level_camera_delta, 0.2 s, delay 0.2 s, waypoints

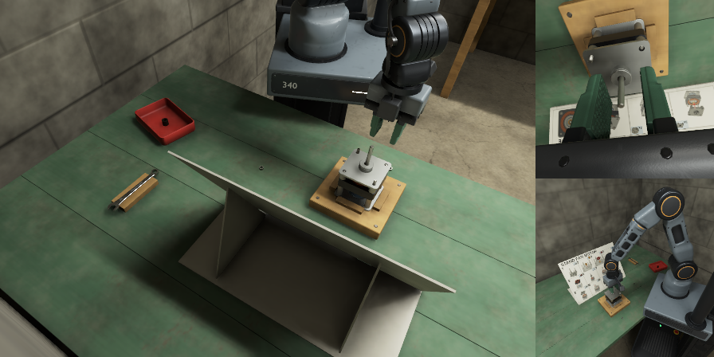R 235 486 564, 0 100 -1, 83 0 -55, 30. Base. Camera 1465, 1 74 67, 100 -1 0

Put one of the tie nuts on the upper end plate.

R562562568501500500500 B500500500
